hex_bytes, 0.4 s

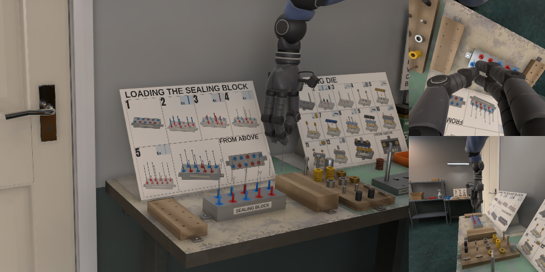R 203 373 1401, -3 100 -9, -66 -9 -74, 0, tips 0 -7 176, 15 6 178, -15 5 177. Base. Camera 559, 1 26 96, 100 -3 0

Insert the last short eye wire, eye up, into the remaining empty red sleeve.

7BF9289367F77DD8DDFFF800800800800800800800800800800800800
